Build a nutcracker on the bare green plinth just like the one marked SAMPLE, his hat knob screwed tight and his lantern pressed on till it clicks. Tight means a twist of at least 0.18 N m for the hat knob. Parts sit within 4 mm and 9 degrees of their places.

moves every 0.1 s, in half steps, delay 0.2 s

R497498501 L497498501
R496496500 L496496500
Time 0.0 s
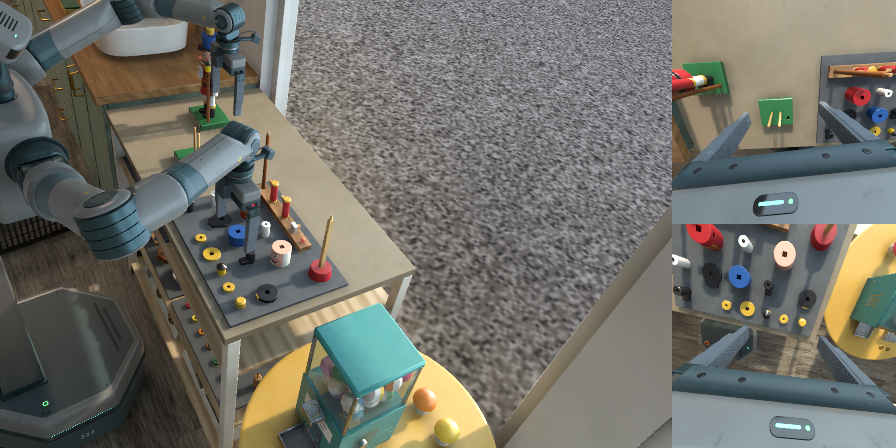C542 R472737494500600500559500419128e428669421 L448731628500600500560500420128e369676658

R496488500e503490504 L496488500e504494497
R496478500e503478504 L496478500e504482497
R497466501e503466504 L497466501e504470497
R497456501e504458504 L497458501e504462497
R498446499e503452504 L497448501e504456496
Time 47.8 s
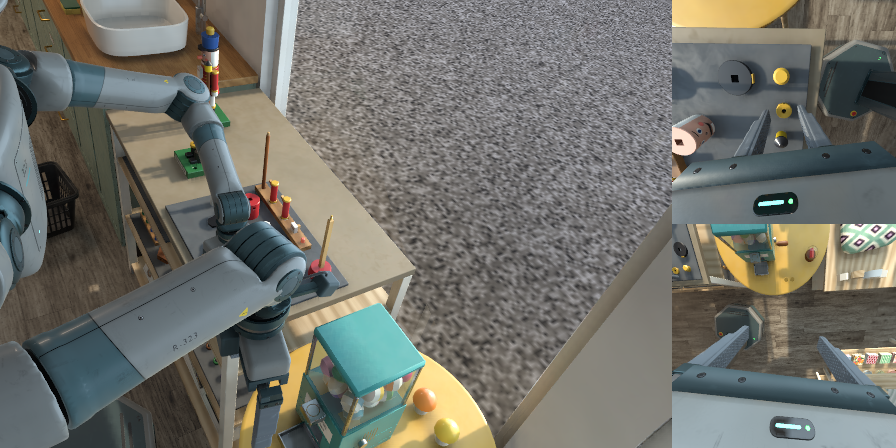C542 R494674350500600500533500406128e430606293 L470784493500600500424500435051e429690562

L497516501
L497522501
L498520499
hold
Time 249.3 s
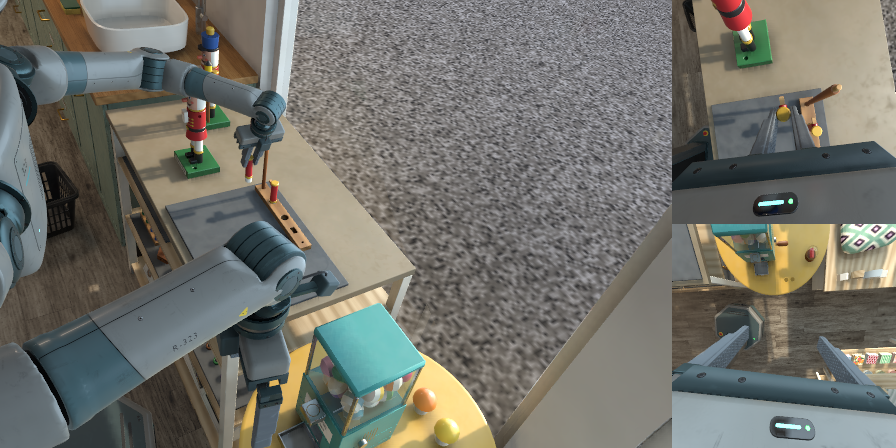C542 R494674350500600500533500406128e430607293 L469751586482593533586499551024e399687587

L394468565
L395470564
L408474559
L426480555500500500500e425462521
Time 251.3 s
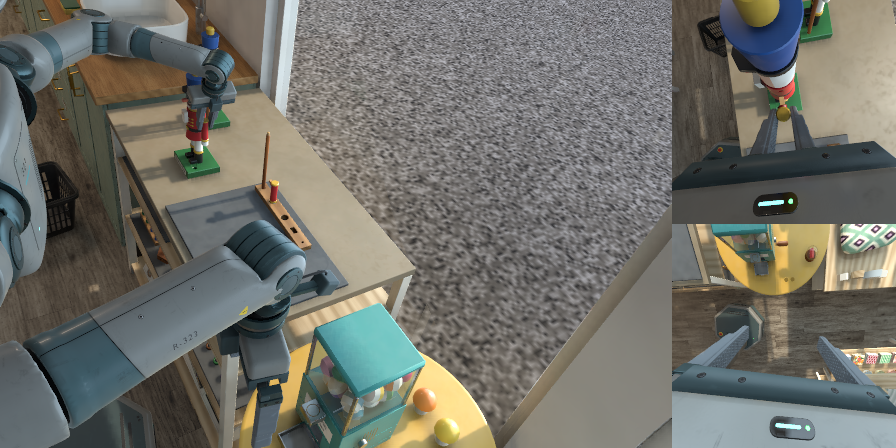C542 R494674350500600500533500406128e430606293 L434742610481593533586500550024e363675600

L492498507
L491498509
L490498511
L492498512
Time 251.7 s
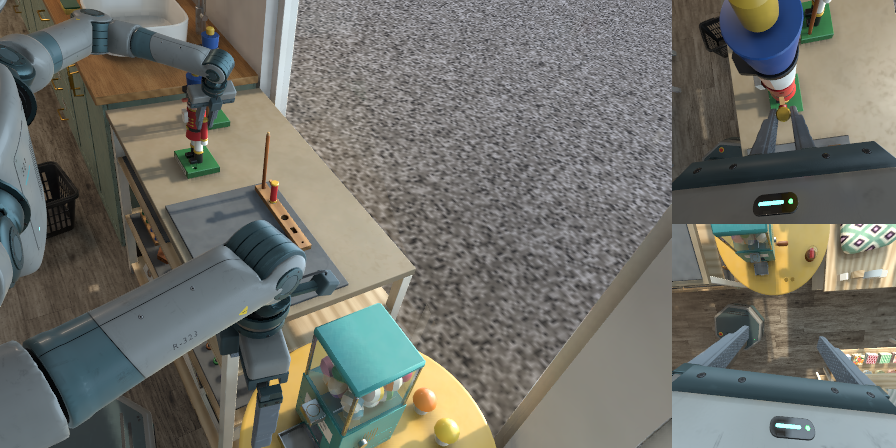C542 R494674350500600500533500406128e430606293 L433742611480593533586501551024e362675600

L492498512
L492498512
L490498511
L490498511
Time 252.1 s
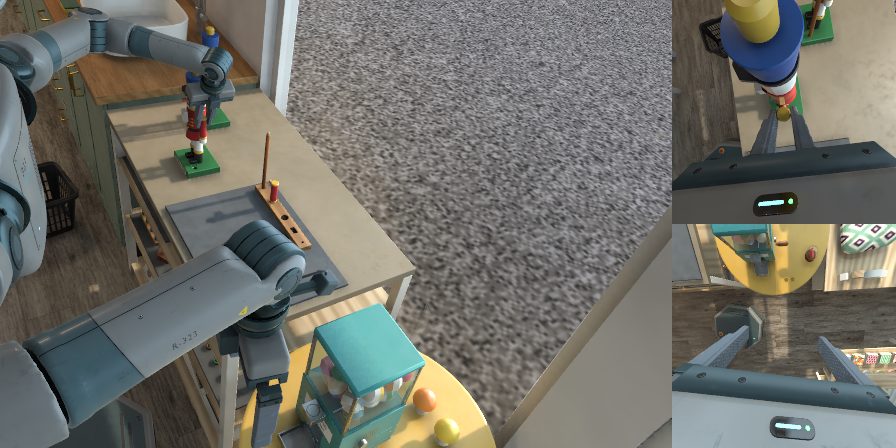C542 R494674350500600500533500406128e430606293 L432742613480593532586501550024e361674601

L491498509
L495498506
L496498503
hold
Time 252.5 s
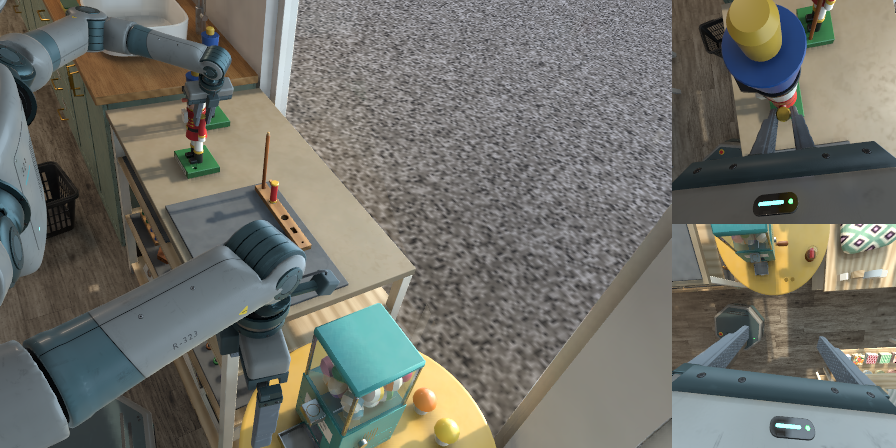C542 R494674350500600500533500406128e430606293 L431742615481593533586500550024e359673601

hold
L498498499500500500521
hold
hold
hold
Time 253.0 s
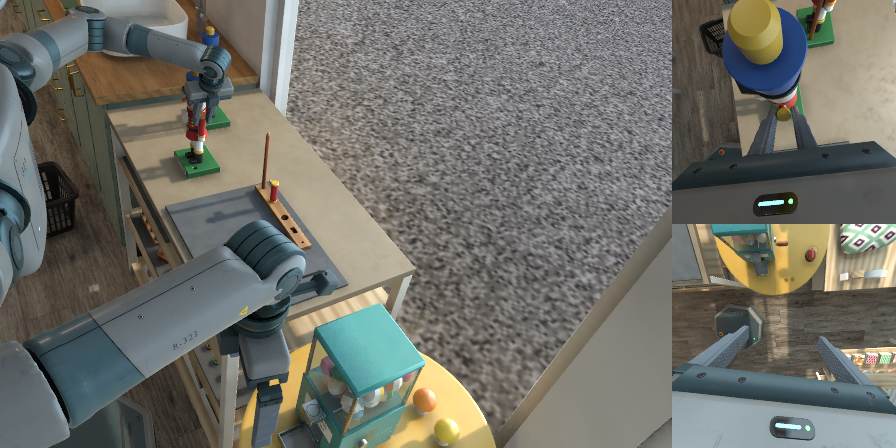C542 R494674350500600500533500406128e430606293 L431742615480592533586501551028e359673601

L498496499
L500488496
L506480487
L521472475
L536478464
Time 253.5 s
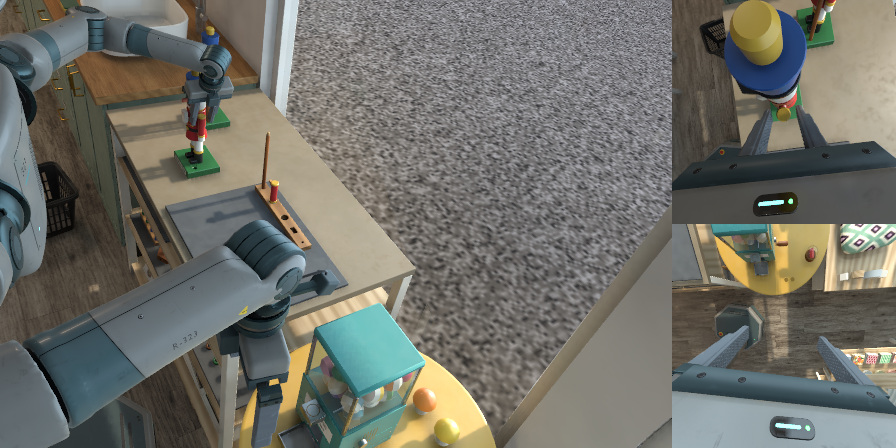C542 R494674350500600500533500406128e430606293 L431741615480592533586501551045e359673601

L554504455
L565532450500498500500
L575548444
L580548437e593538470
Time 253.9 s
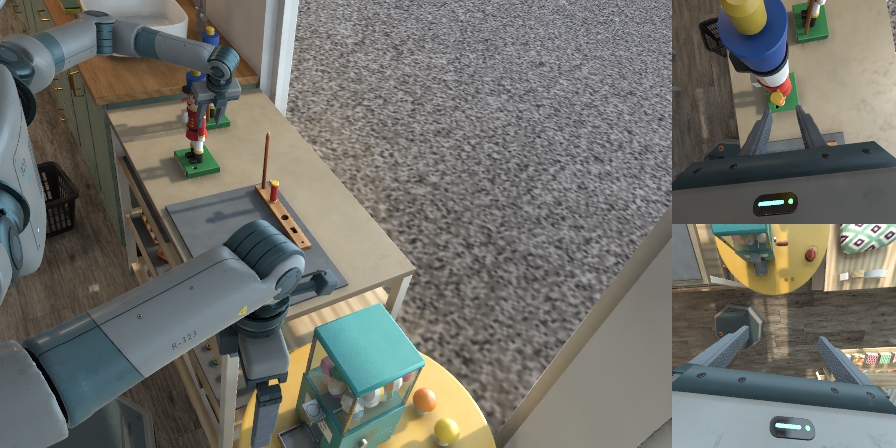C542 R494674350500600500533500406128e430606293 L438739608480593532586500551045e366675600

L586540431
L588532430
L590528431
L596524438
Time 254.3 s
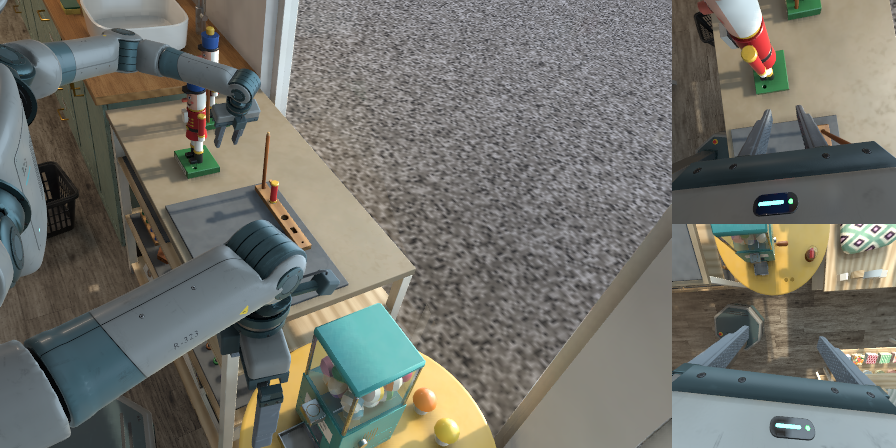C542 R494674350500600500533500406128e430606293 L454748597480593532586501551045e382682595

L604522449
L607518460499500497500
L606516470e603502437
L597518479
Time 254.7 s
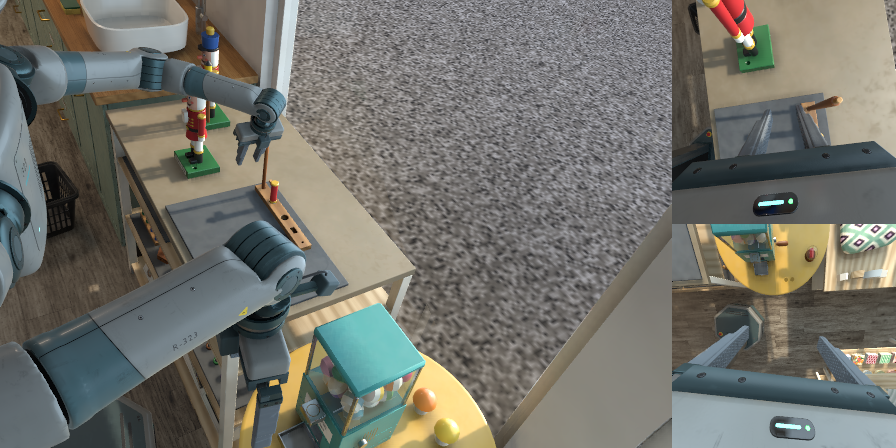C542 R494674350500600500533500406128e430606293 L472753586480593532586501551045e400688586

L579526486
L555536492
L529534496502500496500
L509528500
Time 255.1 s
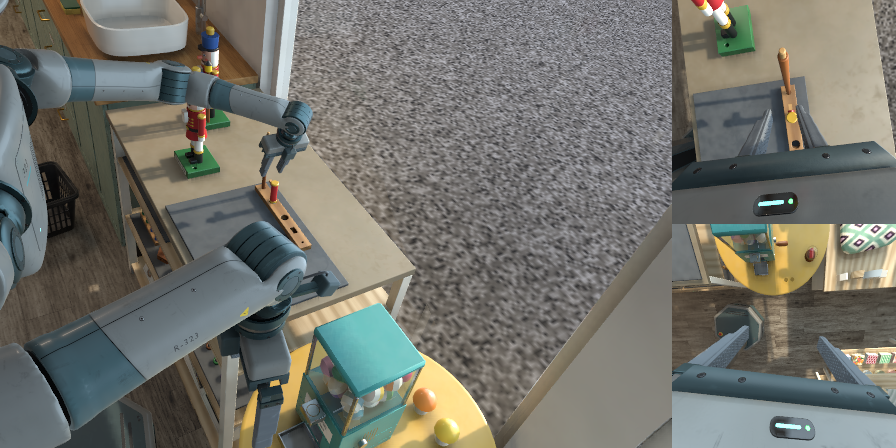C542 R494674350500600500533500406128e430607293 L489757582480593531586501552045e417688575

hold
hold
hold
hold
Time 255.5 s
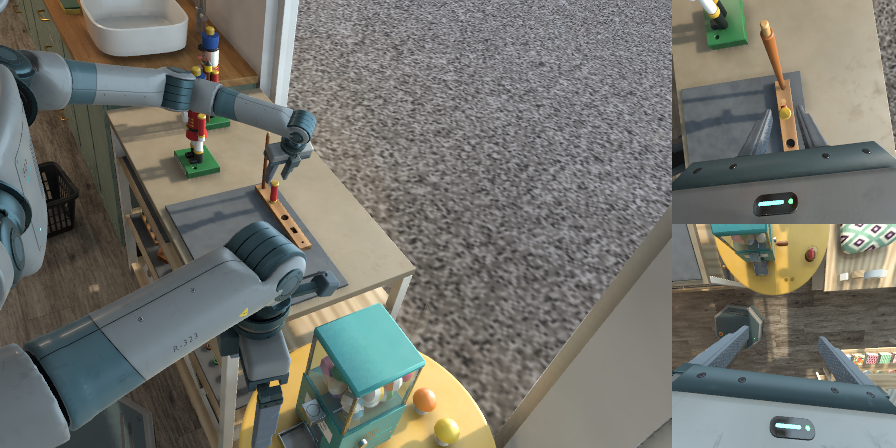C542 R494674350500600500533500406128e430607293 L492762582481593532585500552045e421690571

hold
hold
L498500504
hold
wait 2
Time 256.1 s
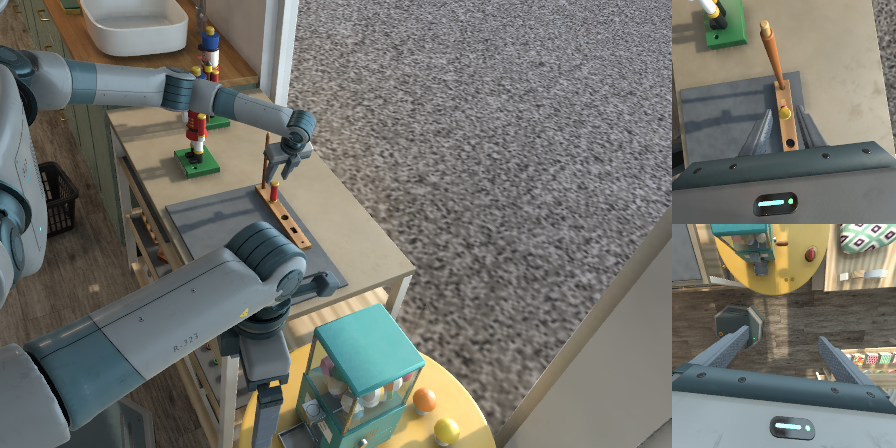C542 R494674350500600500533500406128e430607293 L492762582481593532586500552045e420691571

L497508501
L497518501
L496534500
L496542498
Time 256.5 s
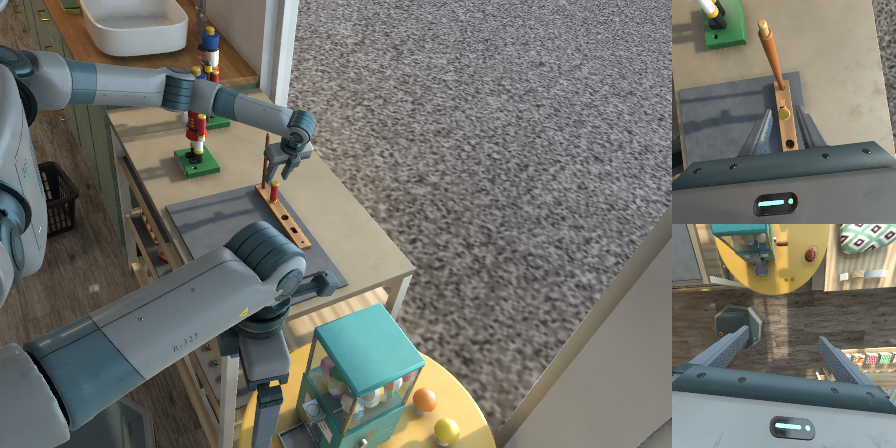C542 R494674350500600500533500406128e430607293 L492763582481593532586500552045e421691571

L496542498
L497532501500502500500
L497518501
hold
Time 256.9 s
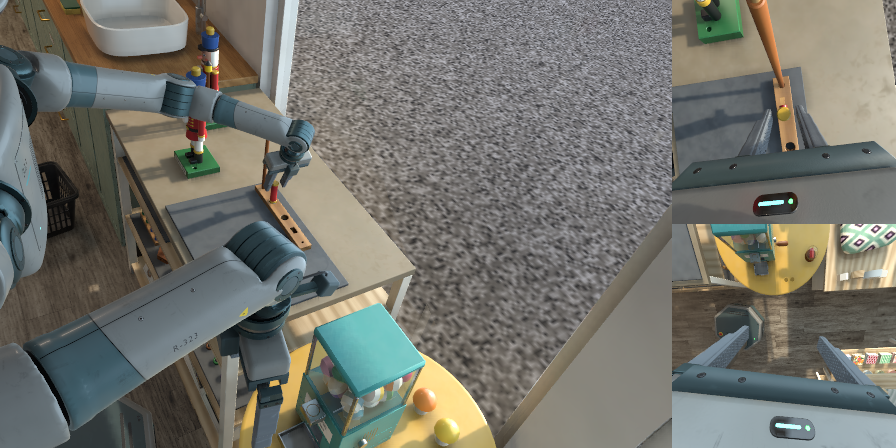C542 R494674350500600500533500406128e430607293 L492769582481593532585500552045e421694569

hold
L497498501500500500460
L497498501500500500460
L497498501500500500470
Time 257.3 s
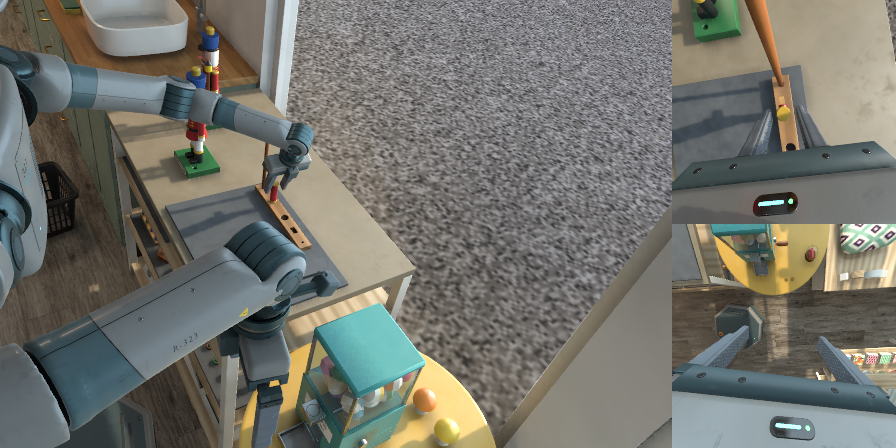C542 R494674350500600500533500406128e430607293 L492772582481593532586500551044e421695568

hold
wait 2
L497492501
L497484501
L497474501
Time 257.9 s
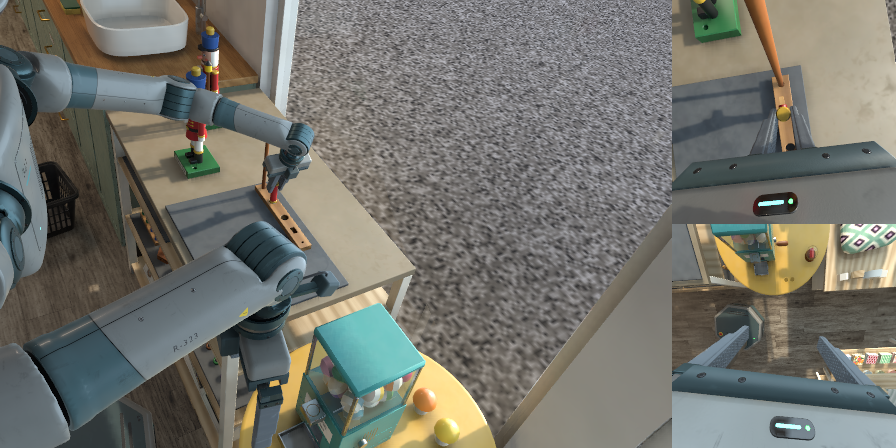C542 R494674350500600500533500406128e430607293 L492772582481593532586500551024e421695568

L497470501e502482505
L497468501e504480506
L495466502500502500500
L481460502500510500500
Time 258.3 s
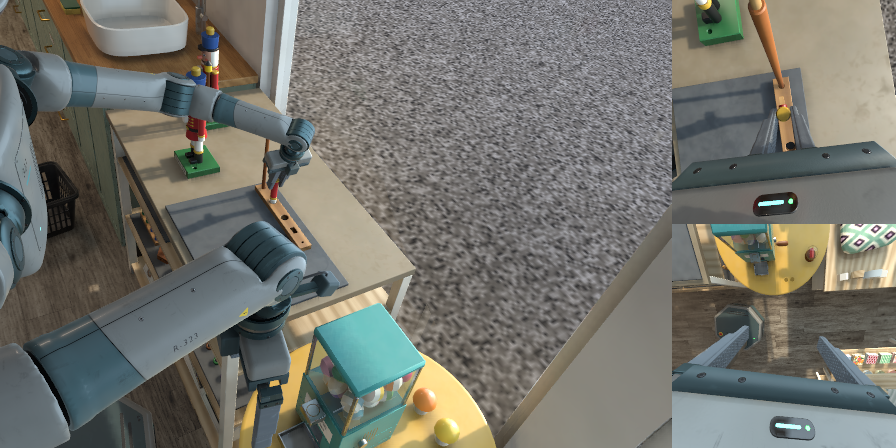C542 R494674350500600500533500406128e430607293 L492768582481593532586500551024e421693569

L467454504500520500500
L448454505500530500500
L437460506499538502500
L429464507499542502500
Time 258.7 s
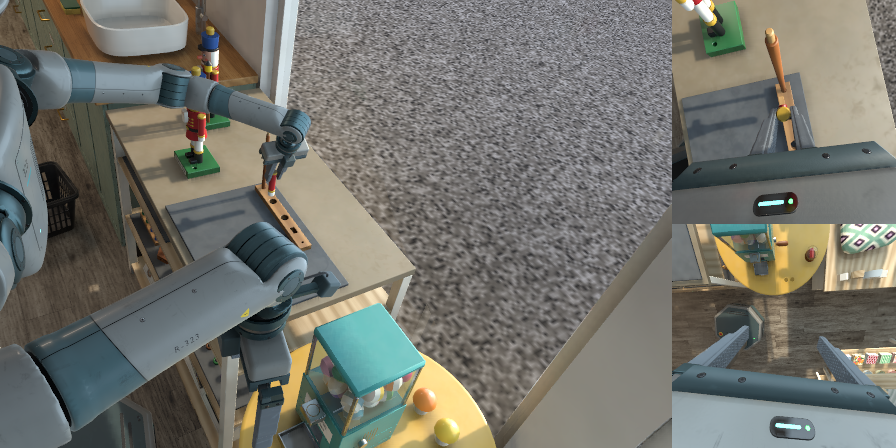C542 R494674350500600500533500406128e430607293 L490761582483593534589499546024e417690574

L429466507499542502500
L429466507499542502500
L429466507499544502500e417468550
L431468508499544502500
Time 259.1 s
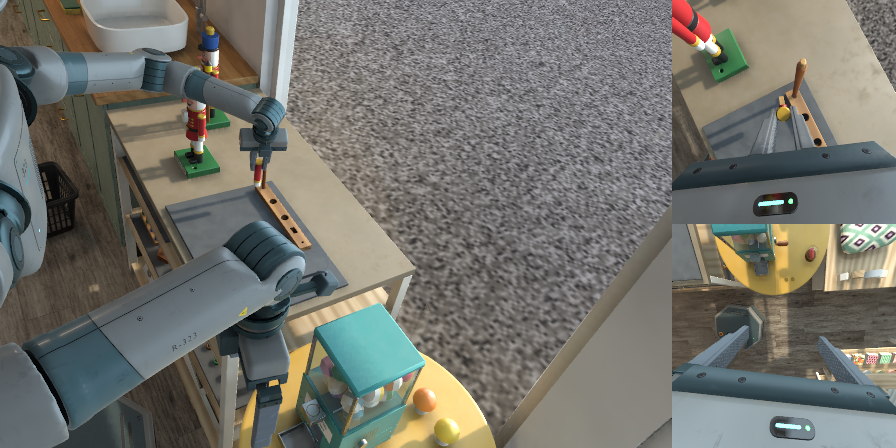C542 R494674350500600500533500406128e430607293 L477754583494592538598499519024e403687585

L431470508497544501500
L430474510497544501500
L431478513499544502500
L433484513499544502500
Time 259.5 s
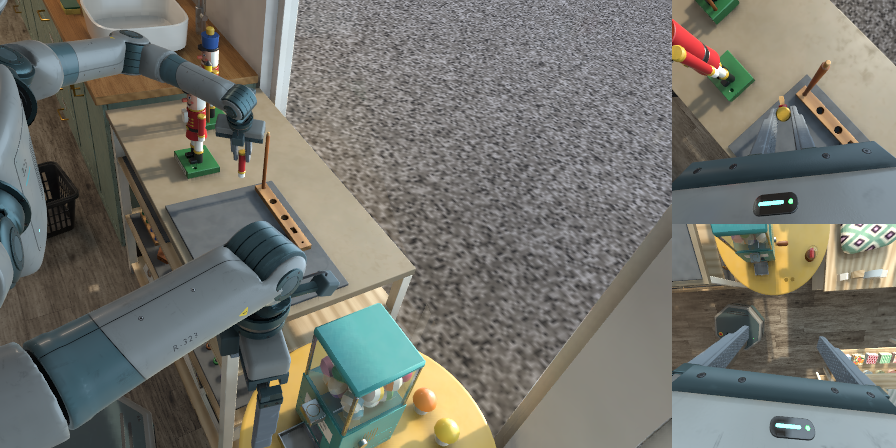C542 R494674350500600500533500406128e430607293 L465748585504593538600500491024e387682594

L433490513499544502500
L431494517500544500500
L433496518500544500500
L432502520500544500500
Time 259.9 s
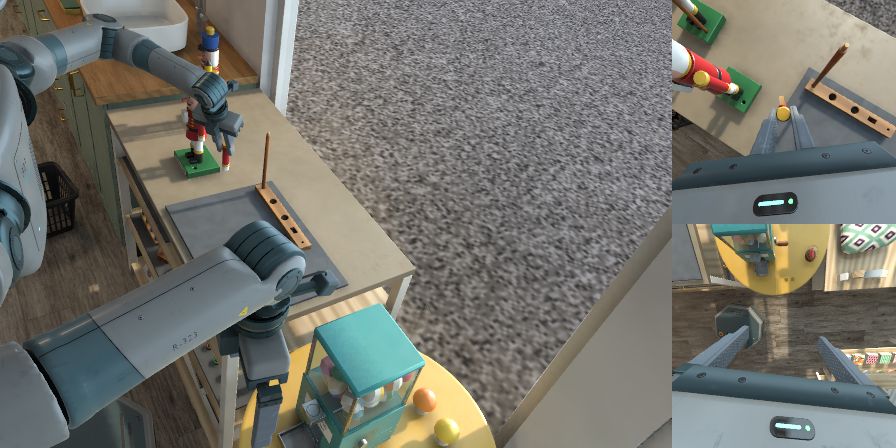C542 R494674350500600500533500406128e430607293 L454746587512593536594500467024e369676599

L433506522500544500500
L434512525498544499500
L435516528498544499500
L435518528500544500500
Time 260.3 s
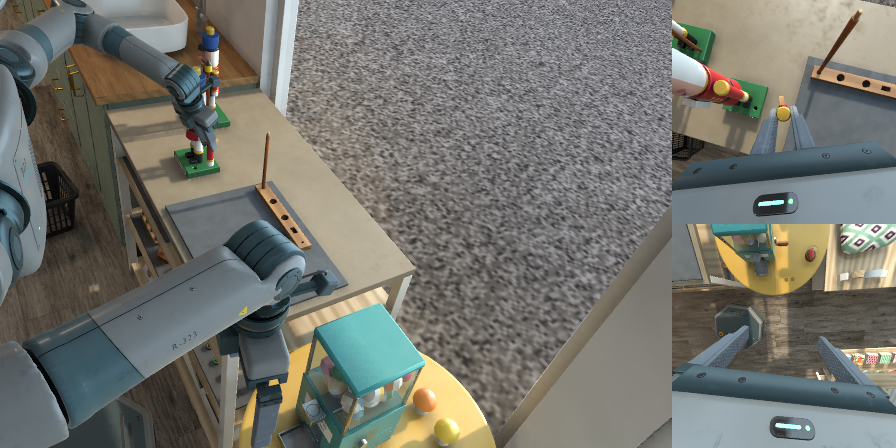C542 R494674350500600500533500406128e430606293 L441746591523593530579501439024e350670602

L434522530500544500500
L432522529500544500500
L434522530500544500500
L432522529500544500500
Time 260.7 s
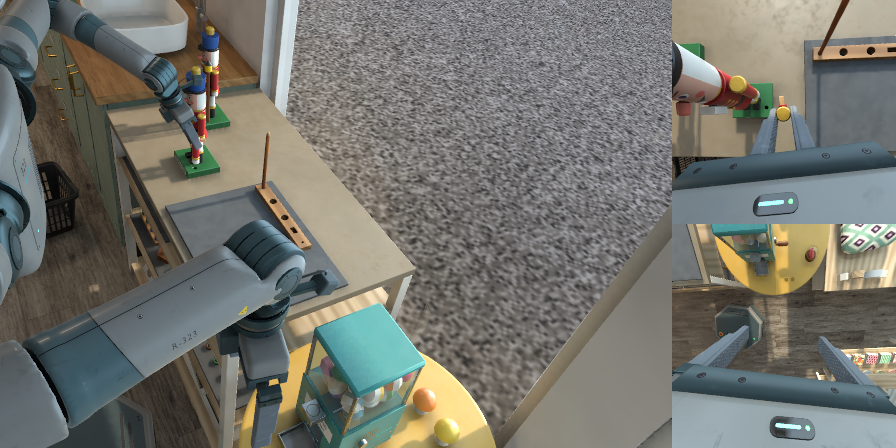C542 R494674350500600500533500406128e430606293 L429750596530593522559500419024e332661600

L435522528500544500500
L437522529500544500500
L440520530500546500500
L447514534500546500500
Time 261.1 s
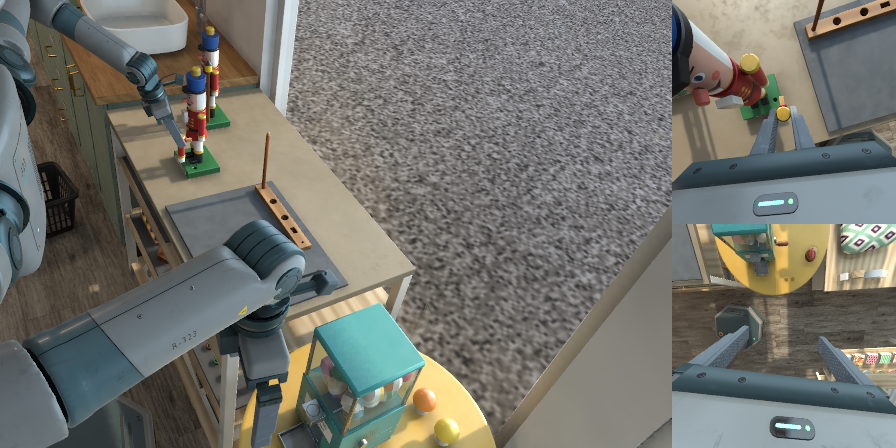C542 R494673350500600500533500406128e430606293 L417755602535593513534500406024e320653597

L454508535500544500500
L462504535500544500500
L468500538500544500500e487500496
L476496539502546501500
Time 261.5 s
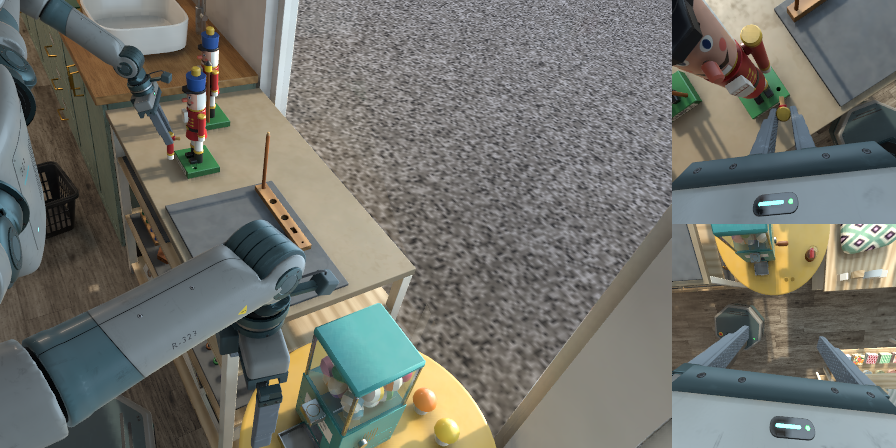C542 R494673350500600500533500406128e430606293 L408758608537593502507500400024e314647595

L484492541503546499500
L490488542502546501500
L497482546500544500500
L505476547500544500500
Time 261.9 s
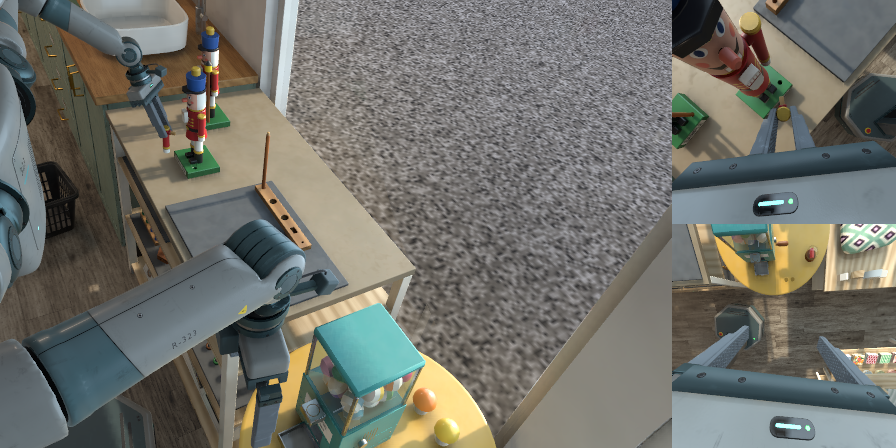C542 R494673350500600500533500406128e430606293 L404757615536593492478500402024e313648594

L512474548501544498500
L517470551501546498500
L523468552500546500500
L525466553502544501500
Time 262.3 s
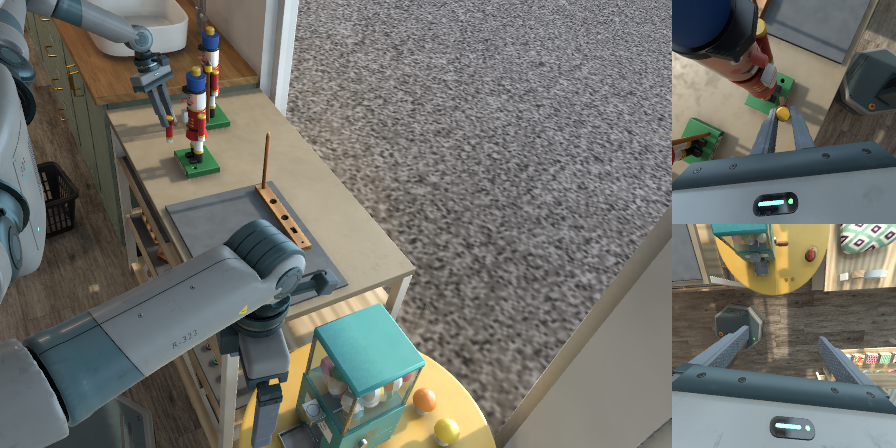C542 R494673350500600500533500406128e430606293 L405753624533593482452500412024e317652596

L524466555502544501500
L524466555502544501500
L523468552502544501500
L525470539502538501500
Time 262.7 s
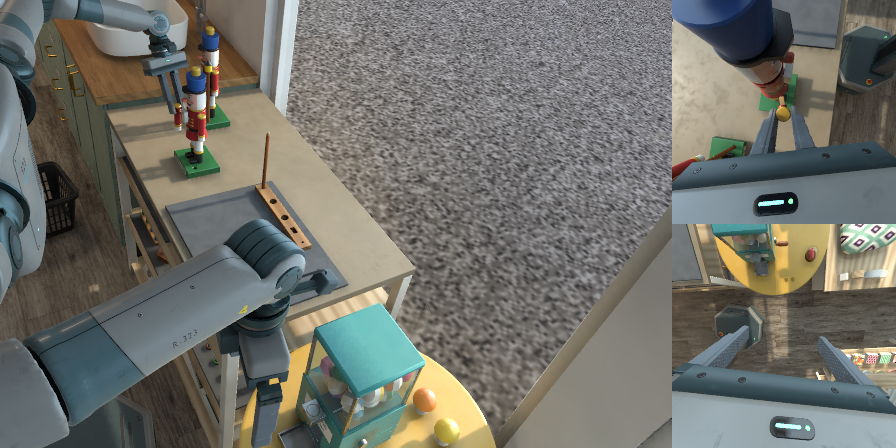C542 R494673350500600500533500406128e430606293 L409748633528593474432500427024e328658600

L526474524502532501500
L522482504502520501500
L517490488
L508494484
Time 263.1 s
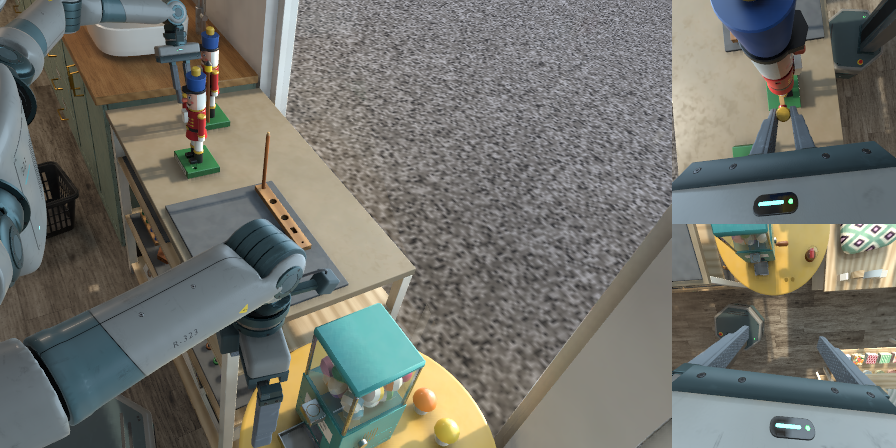C542 R494673350500600500533500406128e430606293 L415743642520593468415500448024e343663602

L501496489501502498500
hold
hold
hold
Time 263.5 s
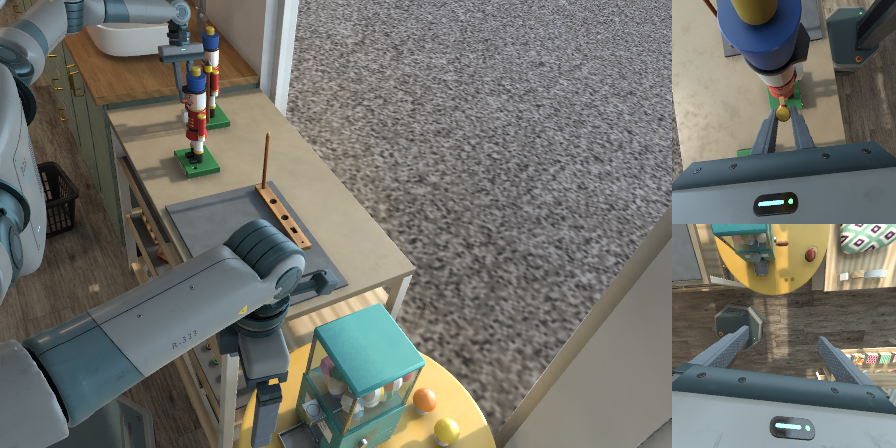C542 R494673350500600500533500406128e430606293 L416742640519593468413500450024e345664602

hold
hold
L500496496
hold
hold
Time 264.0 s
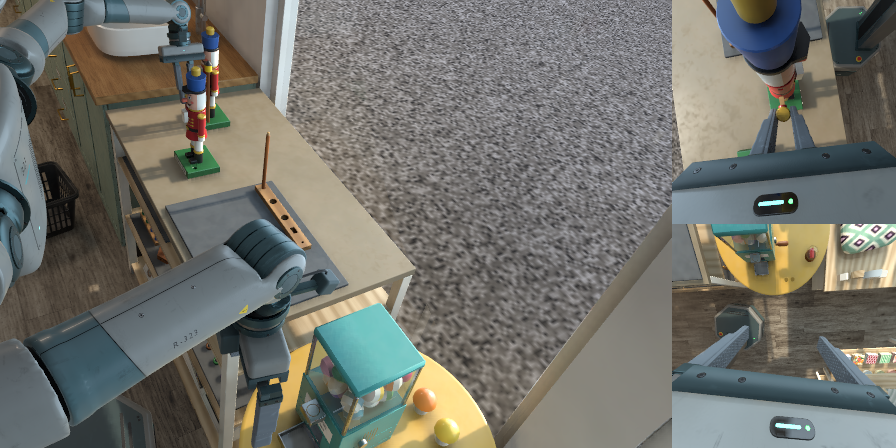C542 R494673350500600500533500406128e430606293 L417742640519593468413500450024e345664602

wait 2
L498498495500498500500
L498498490498494499500
L500496487
L503496486
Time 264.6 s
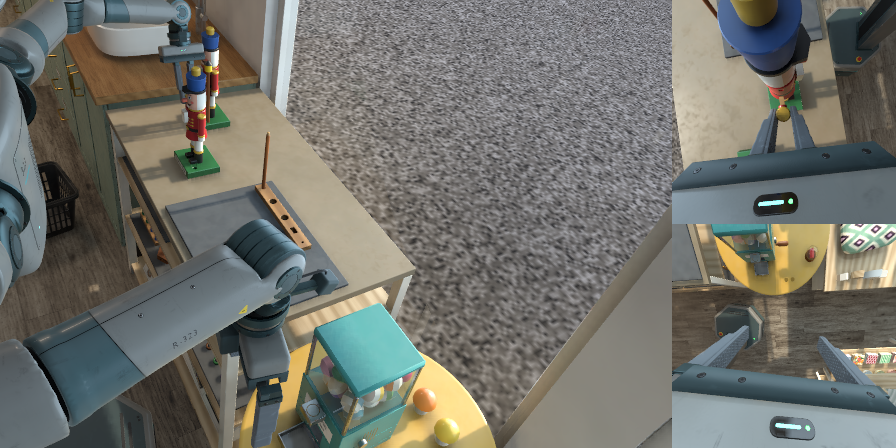C542 R494673350500600500533500406128e430606293 L417742639519593468413500450024e344664602

L504496487
L506498487
L506498487
L504498487
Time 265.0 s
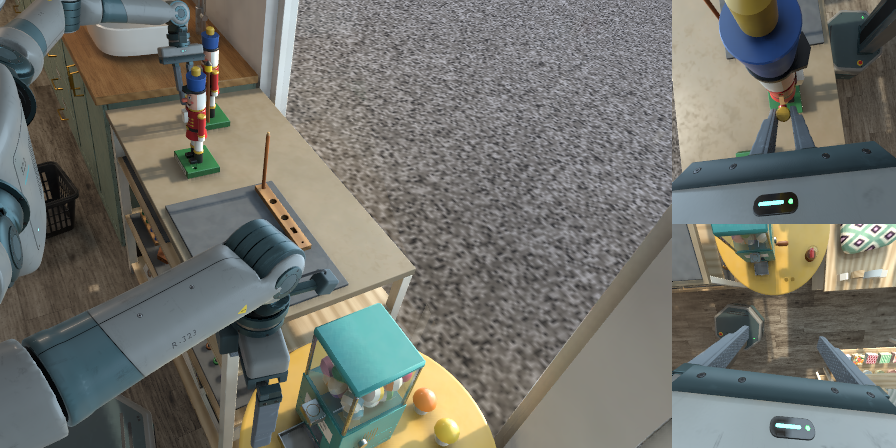C542 R494673350500600500533500406128e430606293 L417742637520592468415500448024e343663602

L505498485
L505498485
L504498487
L503498490
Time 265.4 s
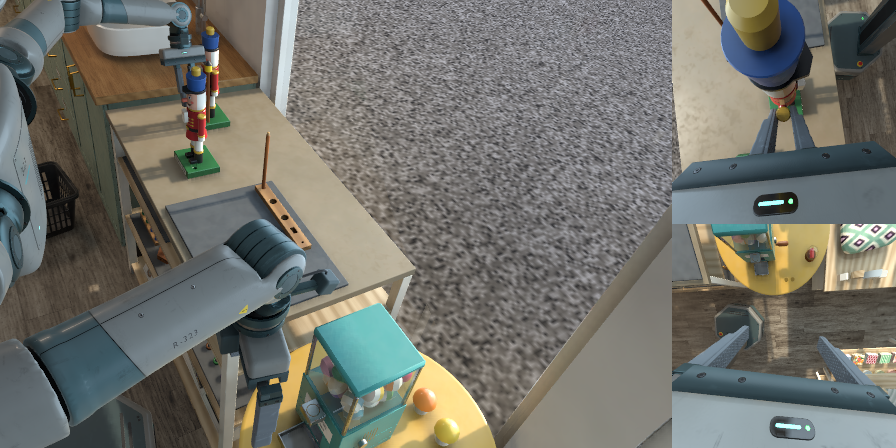C542 R494673350500600500533500406128e430606293 L419742636520592468415500448024e342663602

hold
hold
L499496497
hold
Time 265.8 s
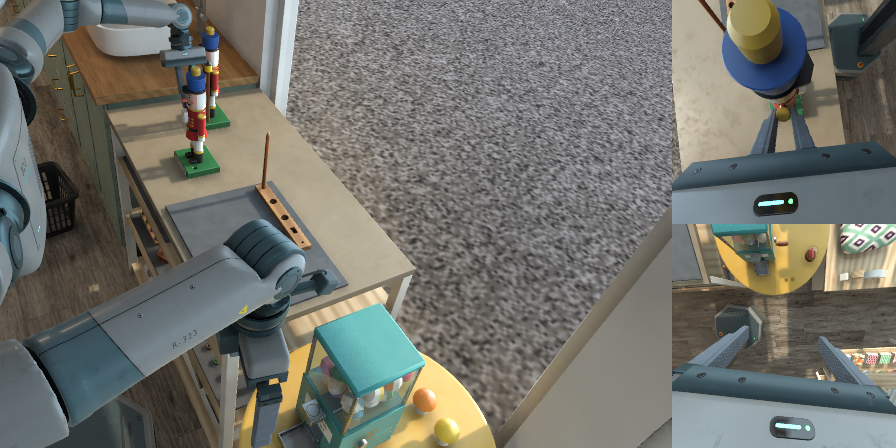C542 R494673350500600500533500406128e430606293 L420742634520592467415500448024e342663602

hold
hold
L499498497500500500521
hold
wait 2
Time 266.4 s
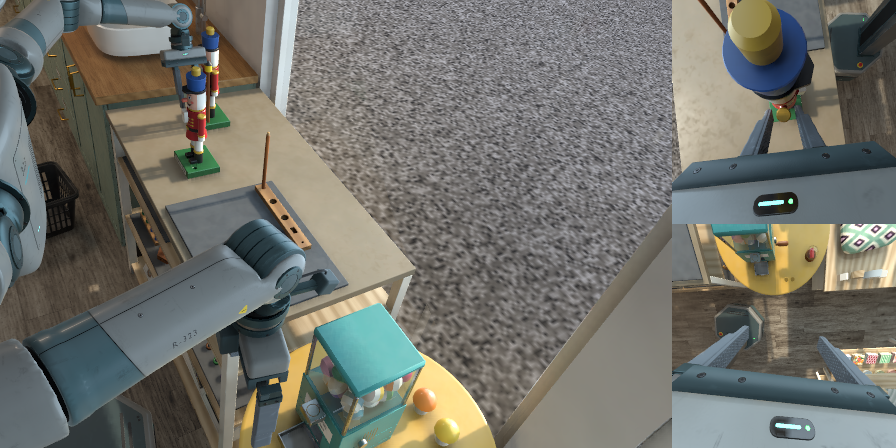C542 R494673350500600500533500406128e430606293 L420742634520592467415500448045e342663602

L498496499
L495488502
L491474504
L482452504500494500500
L472434497500486500500
L458426481499476497500
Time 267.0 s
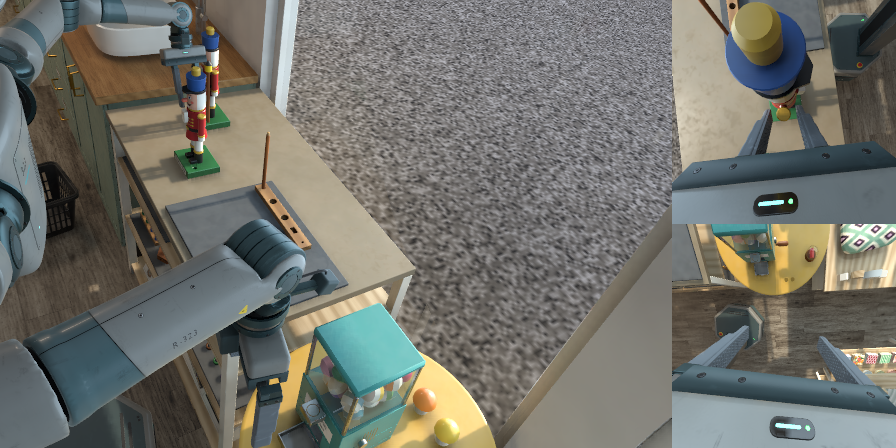C542 R494673350500600500533500406128e430606293 L419740634520592467415500448045e342663602

L448426465497466496500
L441430453496460496500
L444434447496456496500
L451440446496456496500e394454461
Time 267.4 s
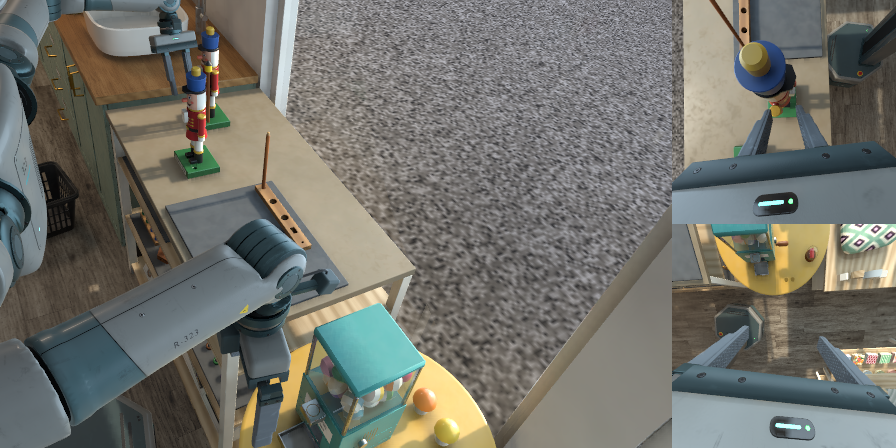C542 R494673350500600500533500406128e430606293 L413729632525592470422501437045e329656600

L461448445494456495497e410466462
L474460445494458495500e421468461
L487472440496458496500e435472465
L508488435496458496500e452474471
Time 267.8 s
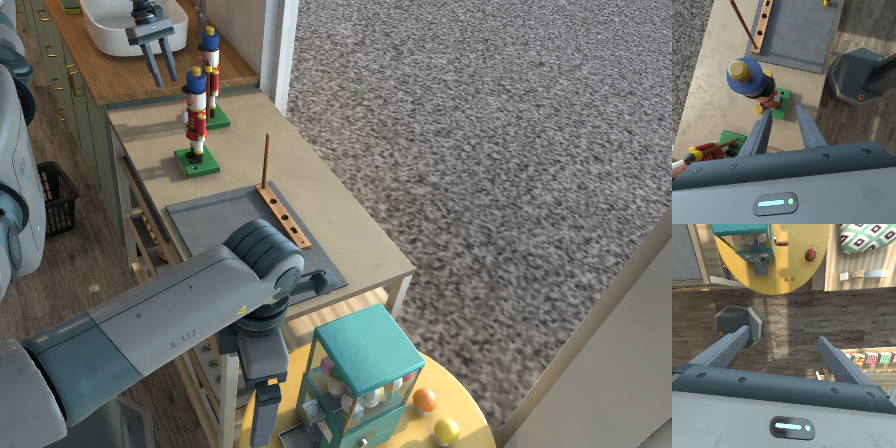C542 R494673350500600500533500406128e430606293 L404718623535591477443501418042e309647593

L529502429496458494500
L553520426496458494500
L571532426498460495496
L583544427498464495500
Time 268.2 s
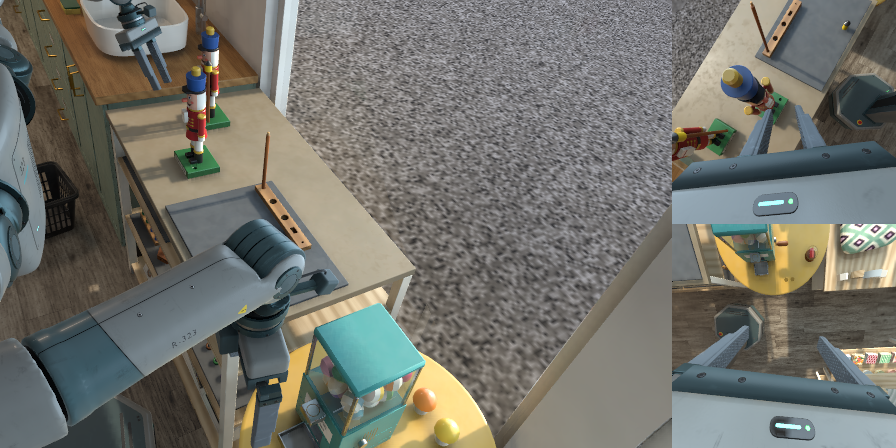C542 R494674350500600500533500406128e431606293 L405715612542589486467501406042e299642587

L587550429498466495500
L588552430498468495500
L588550432498468495497
L588550432498466495500
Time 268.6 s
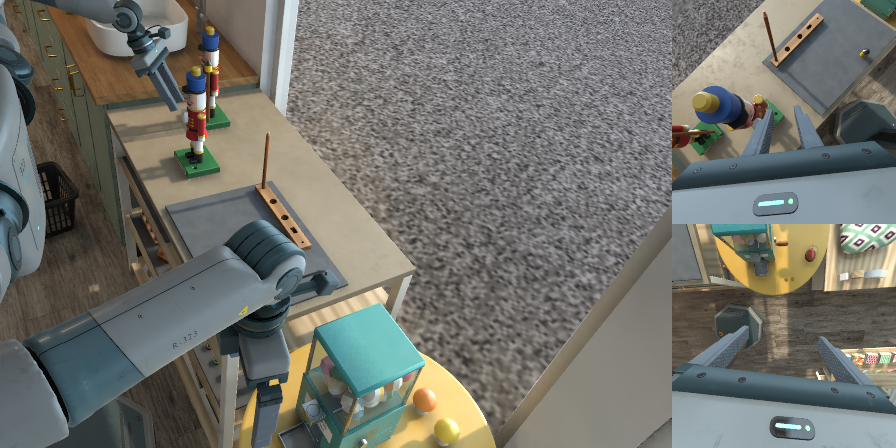C542 R494674350500600500533500406128e431606294 L419723599547588496490501400038e305643591

L588550432500466496500
L588550435500464496500
L590546440501464494500
L591536452501460494500
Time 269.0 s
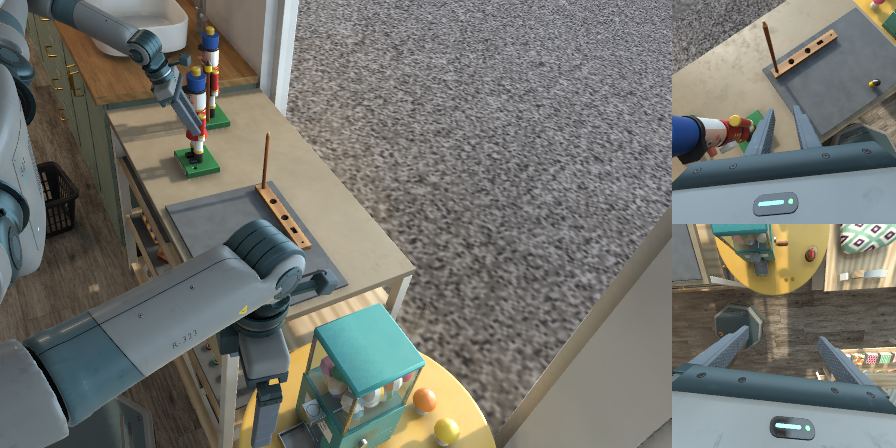C542 R494673350500600500533500406128e430606293 L435732587549587505511500401035e321653598

L590524467503458495497e631572510
L585508486503456495500
L580494506503456495500
L572482522503456495500
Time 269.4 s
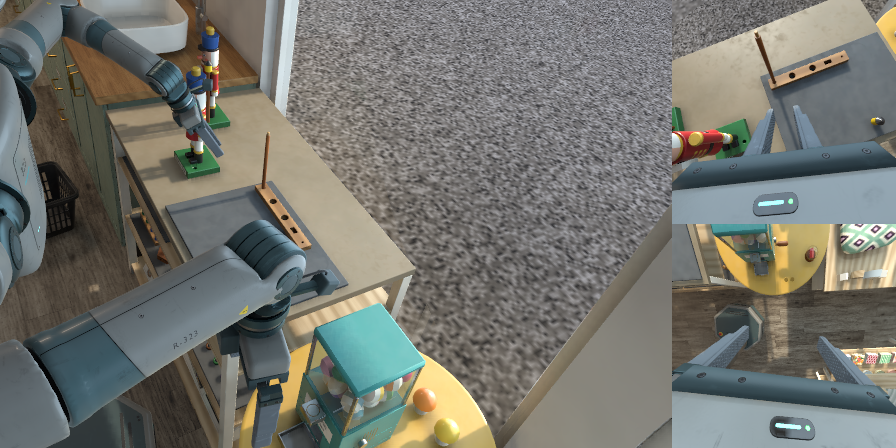C542 R494674350500600500533500406128e430606293 L452740578549586518534500406032e344667601

L565472535503456495500
L561464544504458496500
L557464546504458496500
L553480546504464497500
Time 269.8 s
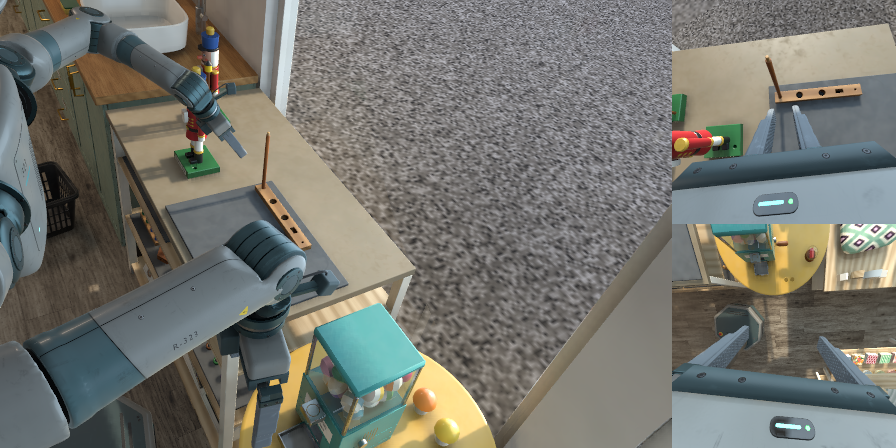C542 R494674350500600500533500406128e430606293 L466738581544584532559500419032e362674600

L546496543504472497500
L530512533503484499500
L516516521
L504512511
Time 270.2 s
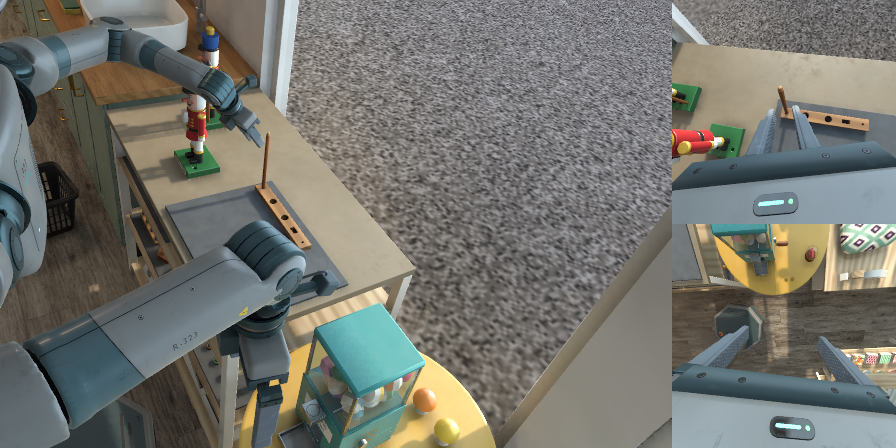C542 R494674350500600500533500406128e430606293 L477734589537582543576500435032e375677598

hold
L498500499
hold
hold
